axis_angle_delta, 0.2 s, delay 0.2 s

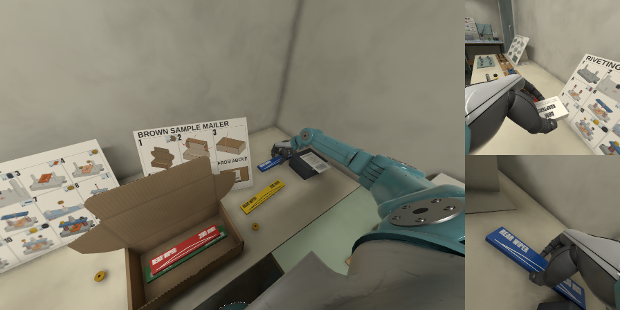R 519 -539 17, -1 11 -99, 100 1 -1, 21, tips 15 22 124, 16 71 125, 7 44 65. L 438 449 196, 69 -19 -70, -26 -96 0, 29, tips 15 -16 125, 15 -75 126, 6 -45 63. Base. Head -31 42. Camera 140 -43 569, 64 -38 -67, -51 -86 0

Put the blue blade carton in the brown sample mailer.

right position: 0.0 0.5 6.0; rotation: -0.66 -0.72 0.22 0.1; gripper: 0.6; thumb: 0.1 1.9 -0.5; index: 0.2 -1.9 -0.5; middle: 0.0 0.1 -0.2
left position: 0.0 0.0 0.0; gripper: 1.4; thumb: 0.1 -1.9 -0.3; index: 0.2 1.8 -0.3; middle: 0.0 0.0 0.1
base: 0.0 0.0 0.0
